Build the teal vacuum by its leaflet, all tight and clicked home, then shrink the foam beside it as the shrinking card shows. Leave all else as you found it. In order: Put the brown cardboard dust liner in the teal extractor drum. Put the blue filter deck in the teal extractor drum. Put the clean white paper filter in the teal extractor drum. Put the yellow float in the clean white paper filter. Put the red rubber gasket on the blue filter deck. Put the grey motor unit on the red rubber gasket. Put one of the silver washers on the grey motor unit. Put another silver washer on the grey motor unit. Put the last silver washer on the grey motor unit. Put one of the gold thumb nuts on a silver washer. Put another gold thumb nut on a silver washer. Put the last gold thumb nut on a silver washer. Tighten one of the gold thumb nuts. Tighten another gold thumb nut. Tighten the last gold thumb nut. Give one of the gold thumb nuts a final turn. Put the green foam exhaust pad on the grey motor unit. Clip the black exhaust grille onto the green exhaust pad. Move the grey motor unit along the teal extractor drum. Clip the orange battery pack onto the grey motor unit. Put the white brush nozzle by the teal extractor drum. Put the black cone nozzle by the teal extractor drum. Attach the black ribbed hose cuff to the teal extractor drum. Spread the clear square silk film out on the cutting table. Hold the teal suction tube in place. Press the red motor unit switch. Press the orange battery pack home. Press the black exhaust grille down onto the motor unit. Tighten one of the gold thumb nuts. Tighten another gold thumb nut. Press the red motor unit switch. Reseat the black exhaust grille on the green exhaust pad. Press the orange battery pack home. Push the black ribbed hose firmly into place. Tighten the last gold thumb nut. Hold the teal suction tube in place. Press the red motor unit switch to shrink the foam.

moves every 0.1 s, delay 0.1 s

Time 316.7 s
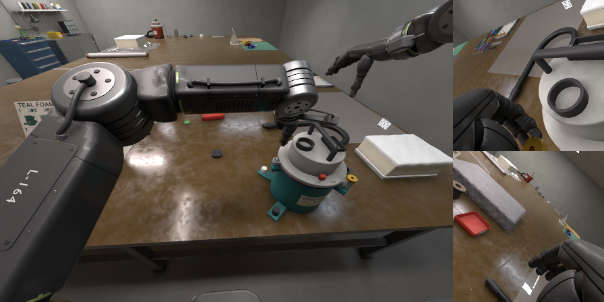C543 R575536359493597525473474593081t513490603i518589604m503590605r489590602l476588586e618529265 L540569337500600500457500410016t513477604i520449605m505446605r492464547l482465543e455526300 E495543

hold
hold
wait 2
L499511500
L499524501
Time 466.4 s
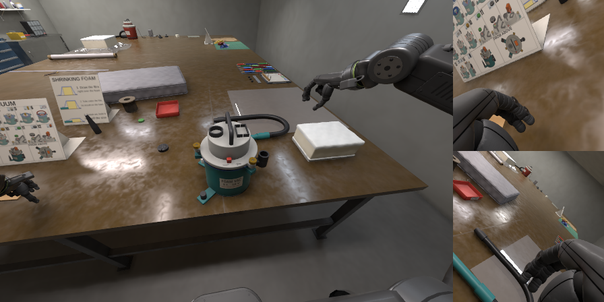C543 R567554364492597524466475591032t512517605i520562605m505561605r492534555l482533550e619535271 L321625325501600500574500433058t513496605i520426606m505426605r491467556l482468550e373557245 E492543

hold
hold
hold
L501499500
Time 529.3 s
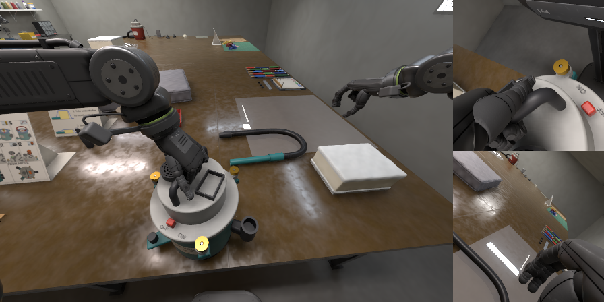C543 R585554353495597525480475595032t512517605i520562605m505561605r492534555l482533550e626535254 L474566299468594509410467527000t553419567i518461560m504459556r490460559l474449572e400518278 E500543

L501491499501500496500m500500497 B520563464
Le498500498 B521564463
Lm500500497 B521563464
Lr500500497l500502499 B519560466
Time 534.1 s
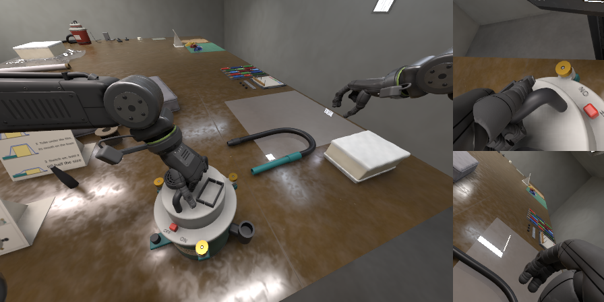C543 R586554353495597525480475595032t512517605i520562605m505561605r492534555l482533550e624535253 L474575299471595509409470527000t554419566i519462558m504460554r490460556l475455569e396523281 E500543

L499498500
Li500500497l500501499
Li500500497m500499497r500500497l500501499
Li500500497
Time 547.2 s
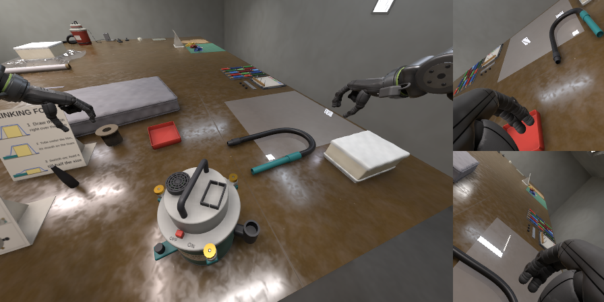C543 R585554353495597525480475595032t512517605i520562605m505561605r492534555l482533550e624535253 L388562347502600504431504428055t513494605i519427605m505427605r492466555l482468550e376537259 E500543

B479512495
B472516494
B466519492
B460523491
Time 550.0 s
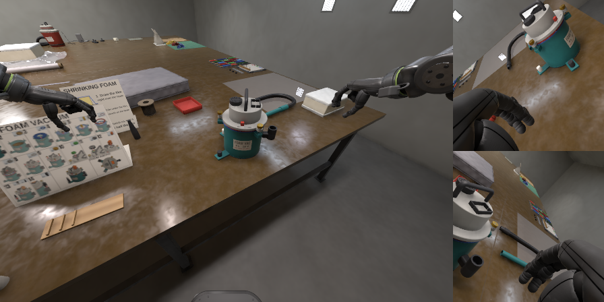C543 R585555353494597524480475595032t512517605i520562605m505561605r492534555l482533550e622535253 L388562347502600503431504428055t513494605i520427605m505427605r492466555l482468550e375537259 E500543

B501535494
B501541493
B501546492
B502551491
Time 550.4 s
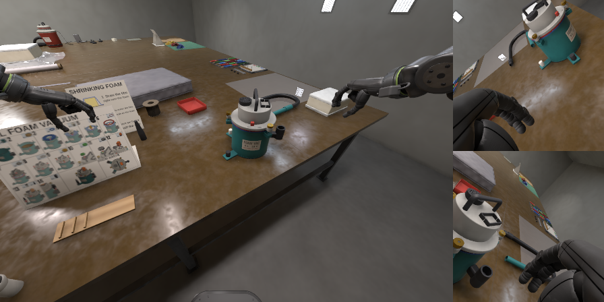C543 R585554353495597525480475595032t512517605i520562605m505561605r492534555l482533550e623535254 L388562347502600504431504428055t513494605i519427605m505427605r492466555l482468550e376537259 E500543

B502555490
B502559489
B502562489
B502565489
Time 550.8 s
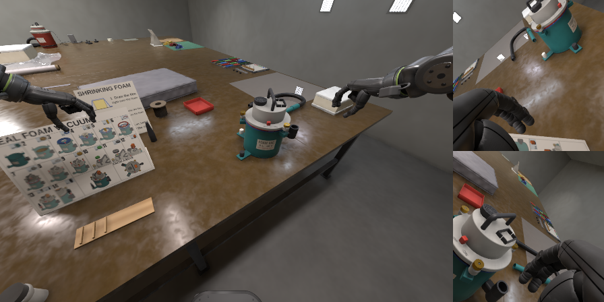C543 R585554353495597525480475595032t512517605i520562605m505561605r492534555l482533550e623535254 L388562347502600504431504428055t513494605i519427605m505427605r492466555l482468550e376537259 E500543

B502566488
B502567488
B502566488
B503565488
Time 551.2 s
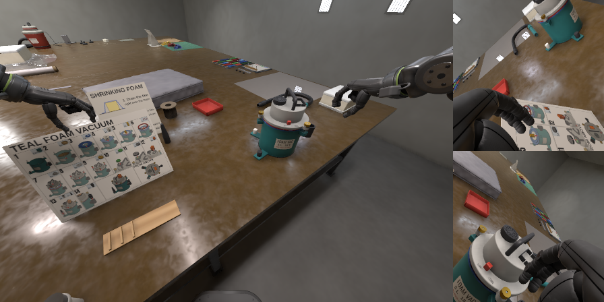C543 R586554353495597525480475595032t512517605i520562605m505561605r492534555l482533550e624535254 L388562347502600504431504428055t513494605i519427605m505427605r492466555l482468550e376537259 E500543

B503563489
B502561490
B501557490
B501553490
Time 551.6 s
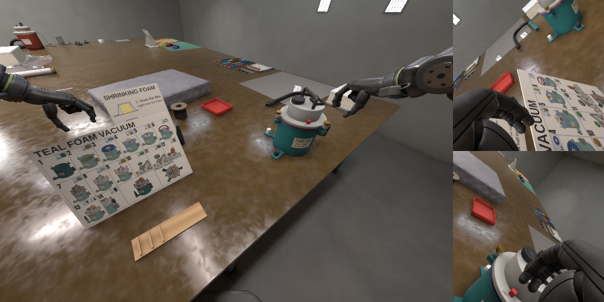C543 R586554353495597525480475595032t512517605i520562605m505561605r492534555l482533550e624535254 L389562347502600504431504428055t513494605i519427605m505427605r492466555l482468550e376537259 E500543

B502548491
B502543493
B501537494
B500530495
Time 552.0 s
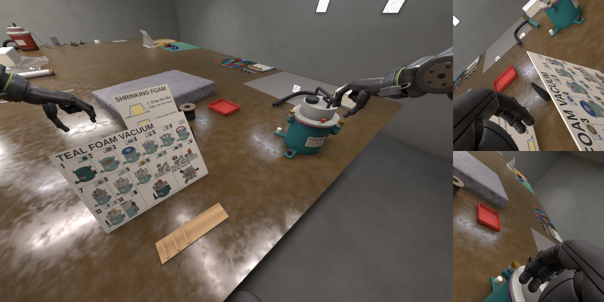C543 R586554353495597525480475595032t512517605i520562605m505561605r492534555l482533550e624535254 L389562347502600504431504428055t513494605i519427605m505427605r492466555l482468550e377537259 E500543

B500523496
B501516497
B501509498
hold
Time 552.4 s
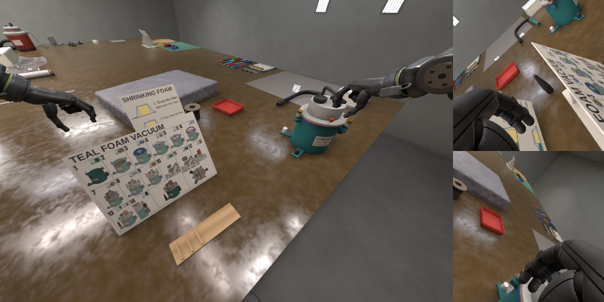C543 R586554353495597525480475595032t512517605i520562605m505561605r492534555l482533550e625535254 L389562347502600504431504428055t513494605i519427605m505427605r492466555l482468550e377537259 E500543

hold
hold
hold
hold
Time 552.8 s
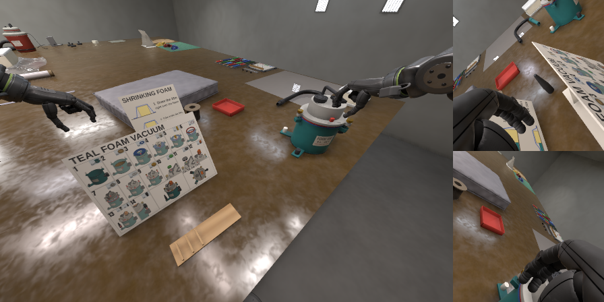C543 R585554353495597525480475595032t512517605i520562605m505561605r492534555l482533550e623535254 L388562347502600504431504428055t513494605i519427605m505427605r492466555l482468550e376537259 E500543

hold
hold
hold
hold
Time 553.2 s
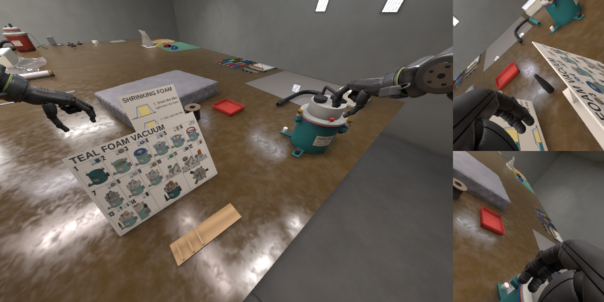C543 R586554353495597525480475595032t512517605i520562605m505561605r492534555l482533550e624535254 L389562347502600504431504428055t513494605i519427605m505427605r492466555l482468550e376537259 E500543

hold
hold
E502500
E517500
E545500
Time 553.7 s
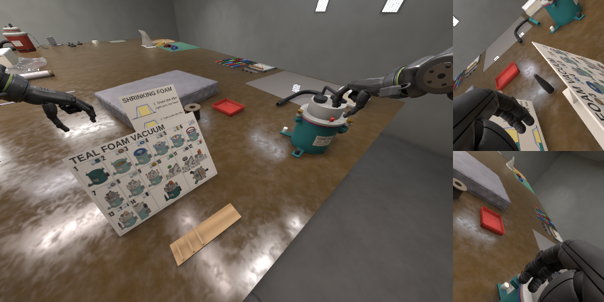C543 R586554353495597525480475595032t512517605i520562605m505561605r492534555l482533550e624535253 L389562347502600504431504428055t513494605i519427605m505427605r492466555l482468550e376537259 E500543

E575500
E592500
E588500
E563500
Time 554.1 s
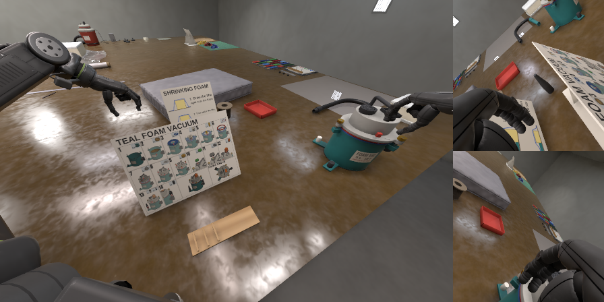C543 R615554326501597525505475597032t512517605i520562605m505561605r492534555l482533550e626535221 L423562372503600503415504448055t513494605i519427605m505427605r492466555l482468550e388537290 E515543

hold
hold
hold
hold
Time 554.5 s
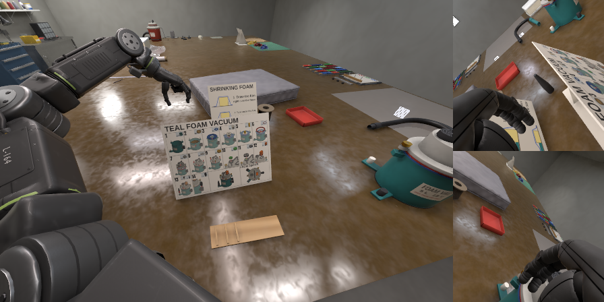C543 R633554300507597524525475593032t512517605i520562605m505561605r492534555l482533550e621535194 L455562385504600502405504468055t513494605i519427605m505427605r492466555l482468550e404537312 E527543

hold
hold
L493522501500502501500
L486544502499504501500
L480561504499505502500
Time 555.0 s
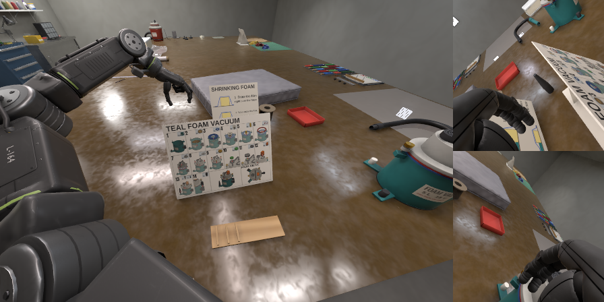C543 R633554299507597524526475593032t512517605i520562605m505561605r492534555l482533550e621535193 L455564385503600502405504469055t513494605i519427605m505427605r492466555l482468550e404538313 E528543

L478566505499506502500
L479568504499505502500
L481568503499505501500e503516505
L484568502500504501500e505513506
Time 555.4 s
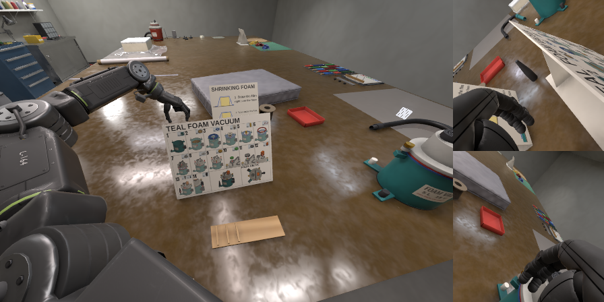C543 R633554299507597524526475593032t512517605i520562605m505561605r492534555l482533550e621535193 L448589387501600500403501476055t513494605i519427605m505427605r492466555l482468550e403546313 E528543

L487565501500503501500
L492546501
hold
L499506499
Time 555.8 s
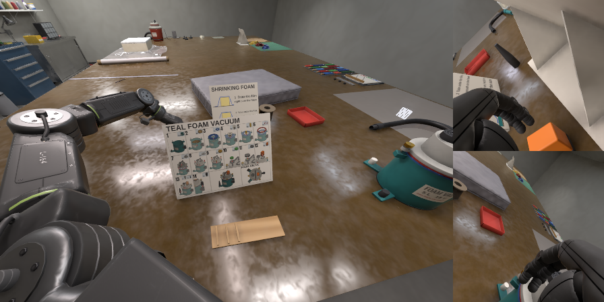C543 R633554299507597524526475593032t512517605i520562605m505561605r492534555l482533550e621535193 L444608388500600499402500479055t513494605i519427605m505427605r492466555l482468550e405550315 E528543

hold
hold
hold
hold
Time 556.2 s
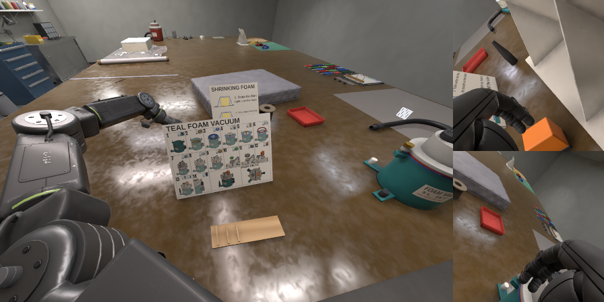C543 R633554299507597524526475593032t512517605i520562605m505561605r492534555l482533550e621535193 L444609388500600500402500479055t513494605i519427605m505427605r492466555l482468550e405550315 E528543

L508504503501503498500
L516508507501506495500
L522512510501508493500
L524513512502509493500
L524513512502509493500e529519518
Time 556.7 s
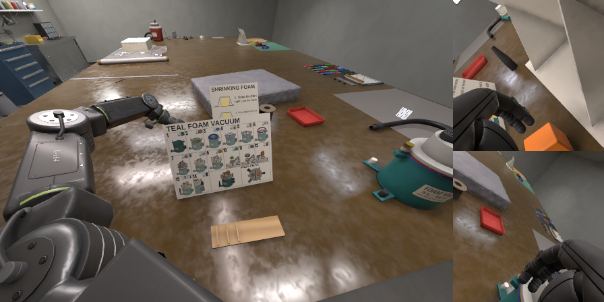C543 R633554299507597524526475593032t512517605i520562605m505561605r492534555l482533550e621535193 L448612390505600500401505485055t513494605i519427605m505427605r492466555l482468550e409552319 E528543

L523512511502508493500e528522516
L516509506501505495500
hold
hold
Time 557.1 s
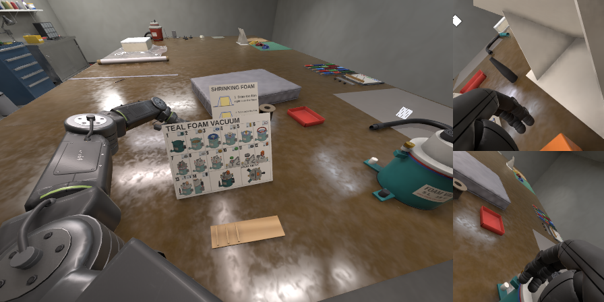C543 R633554299507597524526475593032t512517605i520562605m505561605r492534555l482533550e621535193 L456616394513599501401513494055t513494605i519427605m505427605r492466555l482468550e417558324 E528543

hold
L500499499
hold
L500506499500500499500
L500517499
